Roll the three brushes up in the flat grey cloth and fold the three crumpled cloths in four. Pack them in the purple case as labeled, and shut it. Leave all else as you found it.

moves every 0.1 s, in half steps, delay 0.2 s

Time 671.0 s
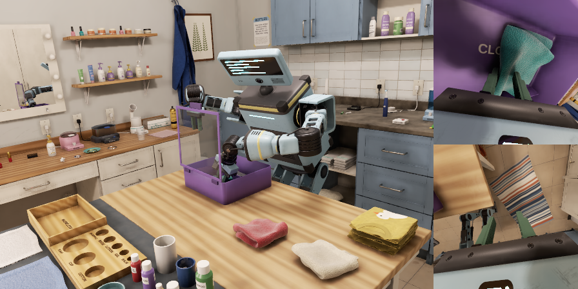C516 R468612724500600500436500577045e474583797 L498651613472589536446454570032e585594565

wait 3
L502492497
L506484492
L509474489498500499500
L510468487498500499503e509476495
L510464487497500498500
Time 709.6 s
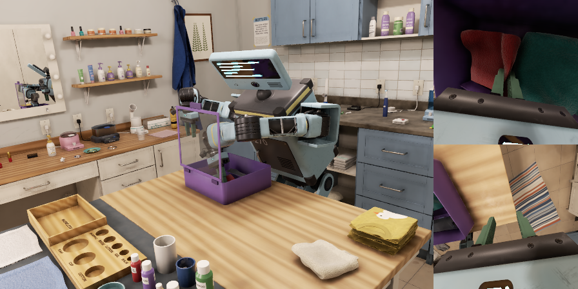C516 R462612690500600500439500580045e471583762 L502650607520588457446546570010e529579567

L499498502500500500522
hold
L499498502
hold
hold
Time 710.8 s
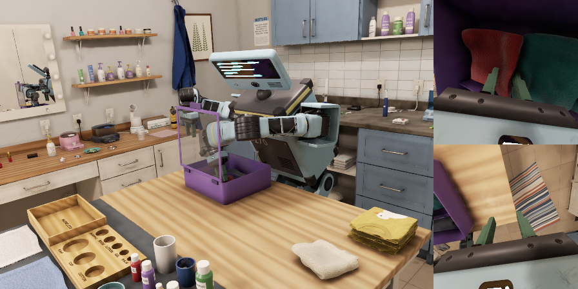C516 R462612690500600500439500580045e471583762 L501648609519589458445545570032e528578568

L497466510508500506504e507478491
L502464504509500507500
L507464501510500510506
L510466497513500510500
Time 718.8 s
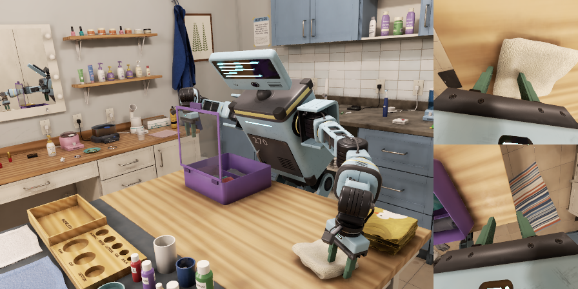C516 R462613690500600500439500580045e471583762 L578656454490598515463483591053e609594518

L500504500
L499504502498500499494
L498504503
L498504503500500500492
L498504506
L498504506500500500491
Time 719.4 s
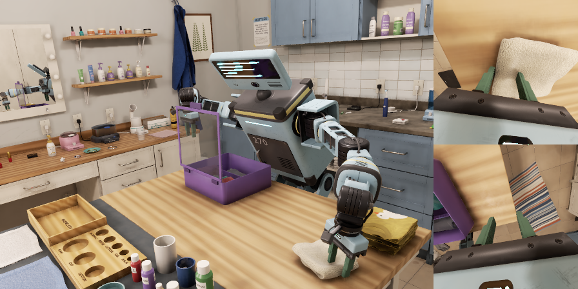C516 R462613690500600500439500580045e471583762 L578656454490598515463483591041e610594518

L498504506
L499506504498500499493
L498506506
L497504508501500498491
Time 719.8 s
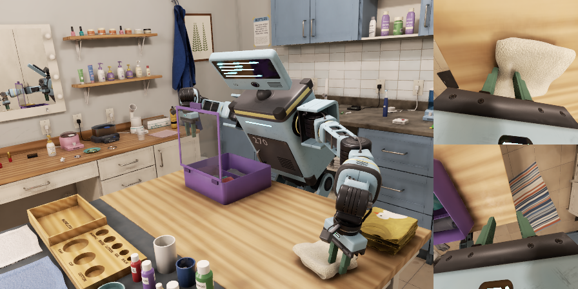C516 R462613690500600500439500580045e471583762 L578655455490598515463483591028e612594518

L497504508
L498506506500500500493
L499506507
L498506509500500500492
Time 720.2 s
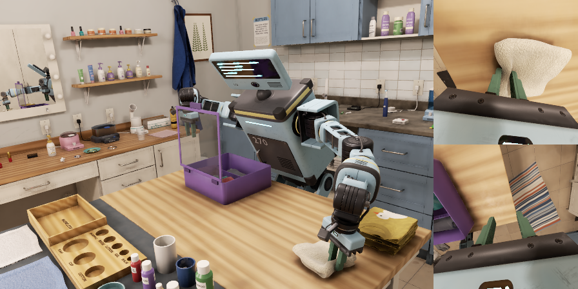C516 R462613690500600500439500580045e471583762 L577655457490598515463483591016e614594519

hold
L499506504501500498494
L499506504501500498494
L499506502500500500494
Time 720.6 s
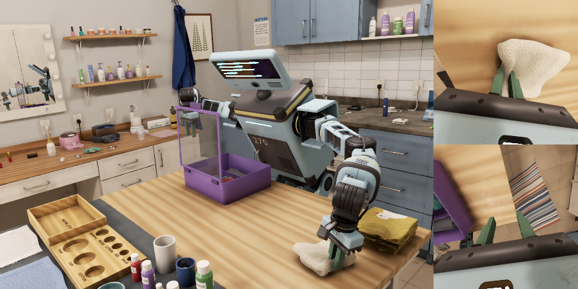C516 R462613690500600500439500580045e471583762 L577655458490599514462483591012e616593519

hold
hold
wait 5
L499494504
L498482509498500499500
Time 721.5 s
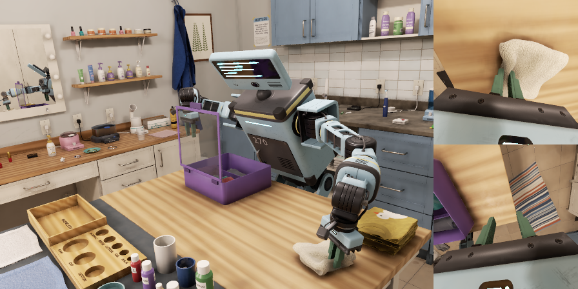C516 R462612690500600500439500580045e471583762 L577655458490599514462483591011e616593519

L496470515497500498500
L494456518497500498500
L494448518497500498500
L494450518497500498500
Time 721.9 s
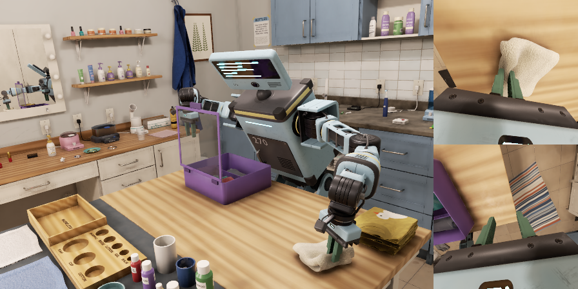C516 R462612690500600500439500580045e471583762 L576650460492599513462485591010e620592519

L495452519497500498500
L495450519497500498500
L495450519494498498500
L495450519494498498500
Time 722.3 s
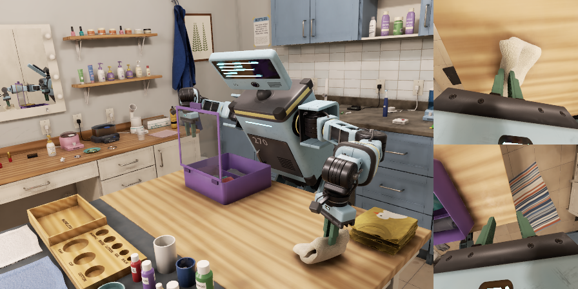C516 R462612690500600500439500580045e471583762 L575639464493599510462488592010e624589520

L497452520495498496500
L495452519494498498500
L495462516
L496472512498500499500
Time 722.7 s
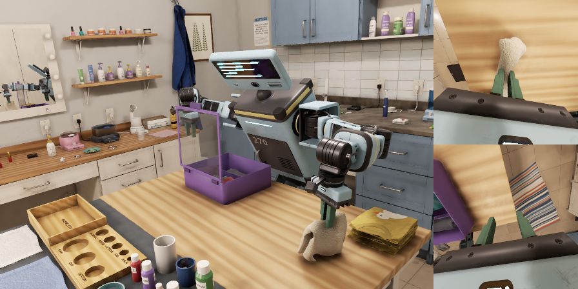C516 R462612690500600500439500580045e471583762 L573627469495600505460494591010e629586521

L498486506
hold
hold
hold
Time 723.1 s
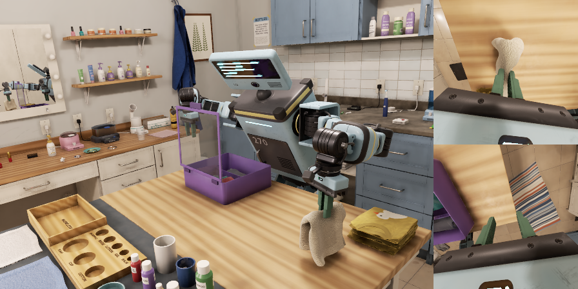C516 R462612690500600500439500580045e471583762 L573623470496600504460495591010e629585521

hold
hold
hold
hold
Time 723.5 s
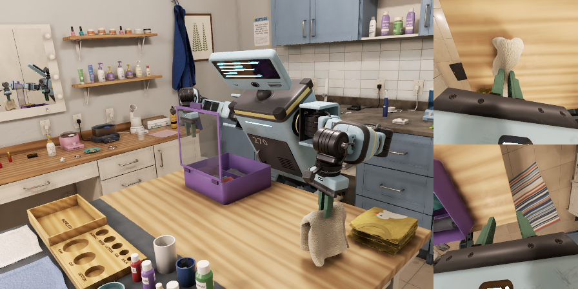C516 R462612690500600500439500580045e471583762 L573623470495600504460494591010e629585521

hold
hold
hold
hold
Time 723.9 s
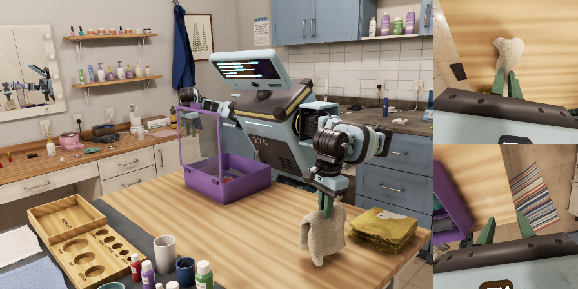C516 R462612690500600500439500580045e471583762 L573623470495600504460494591010e629585521

hold
hold
hold
hold
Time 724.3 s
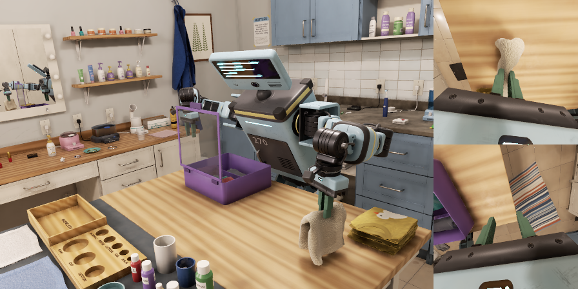C516 R462612690500600500439500580045e471583762 L573623470495600504460494591010e629585521

hold
hold
hold
hold
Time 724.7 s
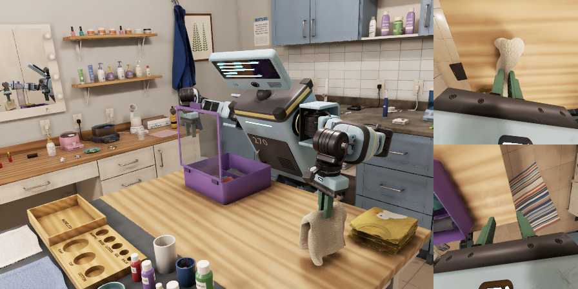C516 R462612690500600500439500580045e471583762 L573623470495600504460494591010e629585521

hold
hold
hold
hold
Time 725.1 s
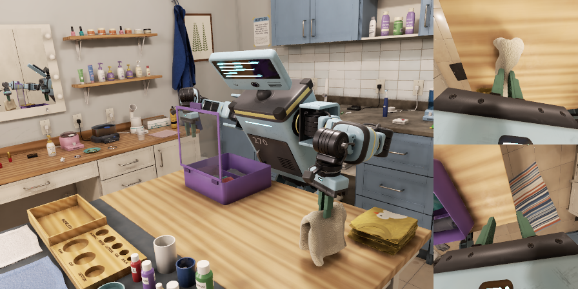C516 R462612690500600500439500580045e471583762 L573623470495600504460494591010e629585521

hold
hold
hold
hold
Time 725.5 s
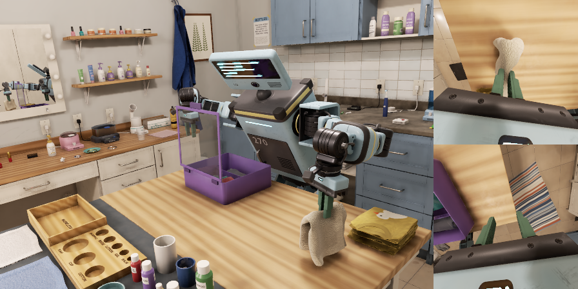C516 R462612690500600500439500580045e471583762 L573623470495600504460494591010e629585521

hold
hold
L495494514498498499500
L490488530
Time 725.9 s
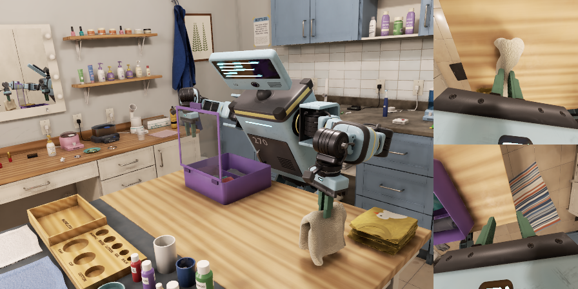C516 R462612690500600500439500580045e471583762 L573623470495600504460494591010e629585521

L485482549496496499500
L481478564496494499500e522492507
L479474570497494498500e521492506
L477474568498494499500e513494503
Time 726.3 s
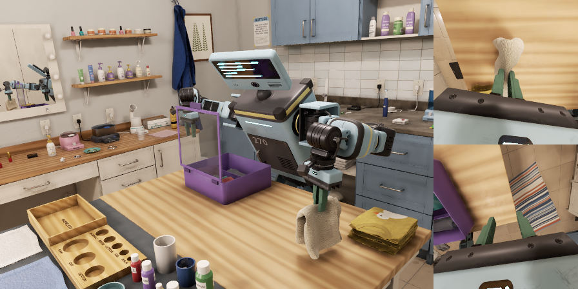C516 R462612690500600500439500580045e471583762 L570621478496600501457497590010e631585522

L477480568498494499500e506498502
L476480570497494500500e502496501
L476484570497494498500e499496502
L475488569498494499500e494494498
